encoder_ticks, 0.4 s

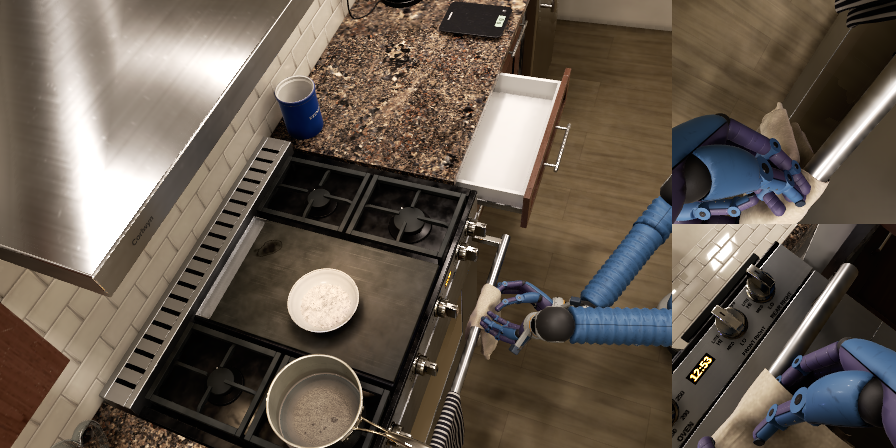R joints 31 1 -28 60 92 66 16, 936 -166 741, 98 -6 20, -6 -100 0, 16, tips 15 26 144, 23 57 142, 6 57 142, -10 58 138. L joints 58 0 -39 45 55 -65 145, 1003 -116 778, 48 -83 -29, 21 -20 96, 0, tips 13 -41 143, 23 -44 142, 6 -48 142, -10 -42 138. Torso joints 368. Camera 1418 565 2310, -9 -61 -79, -92 36 -17
2398,2057,1726,2727,3091,2801,2234,16,15,26,144,23,57,142,6,57,142,-10,58,138,2709,2051,1605,2564,2678,1305,3698,0,13,-41,143,23,-44,142,6,-48,142,-10,-42,138,368

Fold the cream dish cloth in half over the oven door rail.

2399,2060,1729,2727,3093,2797,2233,24,15,26,144,26,75,146,6,57,142,-10,57,138,2711,2051,1606,2559,2679,1305,3694,0,16,-57,140,21,-36,138,6,-42,140,-10,-42,138,368
